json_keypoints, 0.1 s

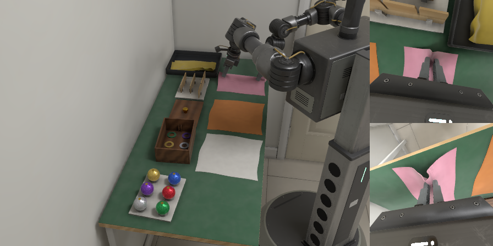R 547 -25 61, 22 22 -95, -71 71 0, 10. L 675 103 60, 23 22 -95, 70 -71 0, 10. Base. Camera -821 1120 1120, 71 -36 -61, -48 -88 -4
{"right": {"points": [521.4, -51.2, 175.0, 557.9, -35.8, 60.7, 536.9, -14.8, 60.7]}, "left": {"points": [647.5, 76.5, 174.3, 685.4, 91.9, 60.5, 663.9, 113.5, 60.3]}, "base": [0.0, 0.0, 0.000]}

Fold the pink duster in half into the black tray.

{"right": {"points": [522.1, -51.2, 179.5, 557.4, -34.7, 65.3, 538.7, -16.1, 65.2]}, "left": {"points": [647.8, 76.6, 178.8, 683.9, 93.7, 65.0, 665.6, 112.2, 64.9]}}
